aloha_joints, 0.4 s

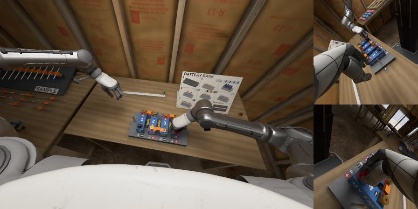R joints 33 52 -64 132 68 -59 -31, 374 -95 127, 0 0 -100, -27 96 0, 14, tips 16 33 134, 26 63 136, 7 63 135, -11 47 61. L joints 73 81 -86 114 128 -52 -73, 506 299 262, 0 -1 -100, 20 98 -1, 28, tips 15 -28 134, 26 -72 135, 7 -73 135, -11 -44 71. Torso joints 923. Base. Head 5 55. Camera 127 8 760, 57 5 -82, 9 -100 0
[1.270, 1.417, -1.496, 1.995, 2.231, -0.907, -1.269, 0.27, 0.015, -0.028, 0.134, 0.026, -0.072, 0.135, 0.007, -0.073, 0.135, -0.011, -0.044, 0.071, 0.567, 0.912, -1.121, 2.312, 1.186, -1.023, -0.537, 0.13, 0.016, 0.033, 0.134, 0.026, 0.063, 0.136, 0.007, 0.063, 0.135, -0.011, 0.047, 0.061, 0.923, 0.000, 0.000, 0.000, 0.093, 0.961]

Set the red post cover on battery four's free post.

[1.270, 1.417, -1.496, 1.995, 2.231, -0.907, -1.268, 0.27, 0.015, -0.028, 0.134, 0.026, -0.072, 0.135, 0.006, -0.073, 0.135, -0.011, -0.044, 0.070, 0.567, 0.913, -1.121, 2.311, 1.187, -1.022, -0.539, 0.16, 0.016, 0.032, 0.134, 0.026, 0.064, 0.136, 0.007, 0.064, 0.135, -0.011, 0.047, 0.061, 0.923, 0.000, 0.000, 0.000, 0.095, 0.961]
